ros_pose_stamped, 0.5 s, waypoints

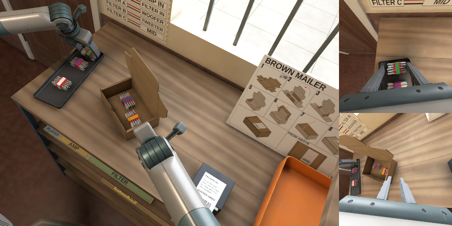R 586 47 122, 30 51 -80, 6 -85 -52, 30. L 640 587 37, 34 18 -92, 50 -86 1, 79. Base. Camera 334 -271 888, 40 39 -83, 79 -60 10
right_pose: {position: {x: 0.5856, y: 0.0469, z: 0.1225}, orientation: {x: -0.950, y: 0.010, z: -0.155, w: 0.272}}
right_gripper: {position: 0.0301}
left_pose: {position: {x: 0.6404, y: 0.5866, z: 0.0374}, orientation: {x: -0.947, y: -0.256, z: -0.191, w: 0.045}}
left_gripper: {position: 0.0794}
base: {forward: 0.0000, left: 0.0000, turn_left: 0.000}

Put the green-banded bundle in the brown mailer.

right_pose: {position: {x: 0.5868, y: 0.0477, z: 0.1217}, orientation: {x: -0.950, y: 0.009, z: -0.156, w: 0.271}}
left_pose: {position: {x: 0.6398, y: 0.5893, z: 0.0229}, orientation: {x: -0.947, y: -0.255, z: -0.185, w: 0.051}}
left_gripper: {position: 0.0573}
base: {forward: 0.0002, left: -0.0002, turn_left: -0.001}
